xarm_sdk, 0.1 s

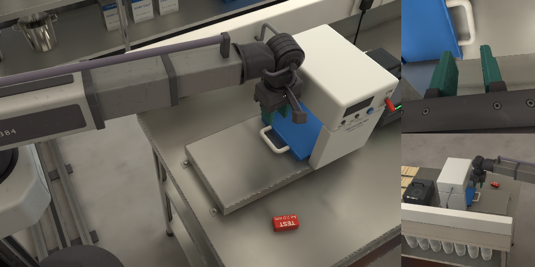R 688 -119 182, 6 0 -100, -100 0 -6, 32. Camera 246 -565 838, 30 56 -77, 88 -47 0
arm.set_servo_cartesian([688.3, -119.4, 182.2, -176.4, -0.1, -90.2])
arm.set_gripper_position(288)

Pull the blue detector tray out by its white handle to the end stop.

arm.set_servo_cartesian([688.3, -119.4, 154.2, -176.4, -0.1, -90.2])
